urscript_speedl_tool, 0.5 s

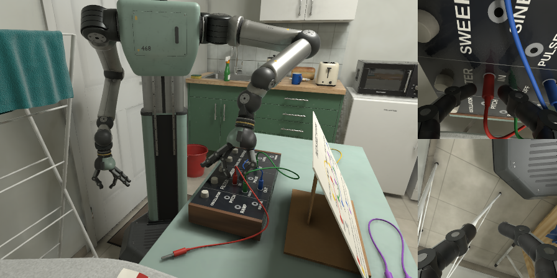R -478 654 1047, -3 99 -13, 99 5 15, 25, tips 0 -22 145, 23 102 129, 0 20 147, -23 102 129. L 88 391 699, -18 90 -40, 94 3 -35, 24, tips 0 21 145, 23 -101 130, 0 -20 147, -23 -102 130. Base. Camera 1281, 1 36 93, 100 -1 0

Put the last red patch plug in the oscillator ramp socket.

speedl(in_tool([0.000, 0.000, 0.000, 0.00, 0.00, 0.00]), a=5) # right
rq_move(204) # right
set_thumb([0.000, 0.000, 0.000]) # right
set_index([0.000, 0.000, 0.000]) # right
set_middle([0.000, 0.000, 0.000]) # right
set_ring([0.000, 0.000, 0.000]) # right
speedl(in_tool([-0.001, 0.000, -0.037, 0.00, 0.00, 0.00]), a=5) # left
rq_move(204) # left
set_thumb([0.000, -0.002, -0.001]) # left
set_index([0.000, 0.000, 0.000]) # left
set_middle([0.000, 0.002, -0.001]) # left
set_ring([0.000, 0.000, 0.000]) # left
set_base([0.000, 0.000, 0.000])
